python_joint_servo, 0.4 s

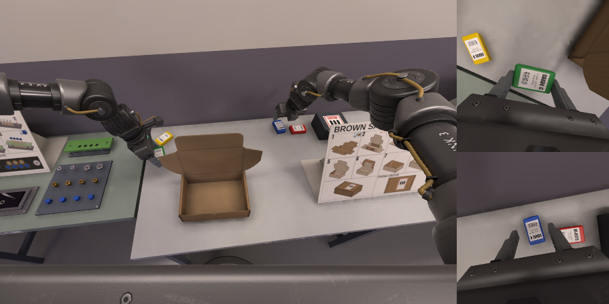R joints 84 18 -117 52 -41 -1 -59, 751 -248 77, 43 7 -90, 16 -99 0, 60. L joints 96 40 -124 101 -47 0 -99, 525 265 101, 8 -20 -98, -93 -37 0, 72. Torso joints 852. Base. Head 0 54. Camera 123 -1 688, 58 0 -81, 0 -100 0
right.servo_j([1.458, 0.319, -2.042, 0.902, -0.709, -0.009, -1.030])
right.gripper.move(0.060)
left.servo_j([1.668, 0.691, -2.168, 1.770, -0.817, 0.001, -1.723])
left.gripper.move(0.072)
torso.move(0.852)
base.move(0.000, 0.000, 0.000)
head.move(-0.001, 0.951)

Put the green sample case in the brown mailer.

right.servo_j([1.458, 0.319, -2.043, 0.902, -0.709, -0.008, -1.031])
left.servo_j([1.763, 0.918, -2.176, 2.096, -0.911, -0.052, -1.754])
left.gripper.move(0.063)
